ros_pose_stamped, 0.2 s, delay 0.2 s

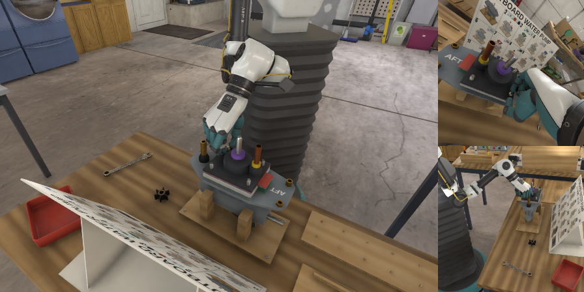R 442 -343 191, 0 0 -100, 60 -80 0, 7, tips 18 30 107, 19 60 108, 6 43 73, -10 40 65, -22 40 59. Base. Camera 890 -466 562, -77 18 -61, 22 98 1
pose: {position: {x: 0.4421, y: -0.3427, z: 0.1913}, orientation: {x: -0.949, y: -0.315, z: 0.001, w: 0.000}}
gripper: {position: 0.0069}
thumb: {thumb_x: 0.0178, thumb_y: 0.0297, thumb_z: 0.1069}
index: {index_x: 0.0186, index_y: 0.0599, index_z: 0.1078}
middle: {middle_x: 0.0063, middle_y: 0.0433, middle_z: 0.0734}
ring: {ring_x: -0.0097, ring_y: 0.0403, ring_z: 0.0654}
little: {little_x: -0.0218, little_y: 0.0396, little_z: 0.0587}
base: {forward: 0.0000, left: 0.0000, turn_left: 0.000}

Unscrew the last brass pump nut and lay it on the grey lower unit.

pose: {position: {x: 0.4441, y: -0.3410, z: 0.1917}, orientation: {x: -0.998, y: -0.065, z: 0.000, w: -0.004}}
gripper: {position: 0.0000}
thumb: {thumb_x: 0.0178, thumb_y: 0.0357, thumb_z: 0.1059}
index: {index_x: 0.0175, index_y: 0.0600, index_z: 0.1081}
middle: {middle_x: 0.0063, middle_y: 0.0433, middle_z: 0.0744}
ring: {ring_x: -0.0097, ring_y: 0.0403, ring_z: 0.0664}
little: {little_x: -0.0208, little_y: 0.0386, little_z: 0.0597}
base: {forward: 0.0000, left: -0.0002, turn_left: 0.000}
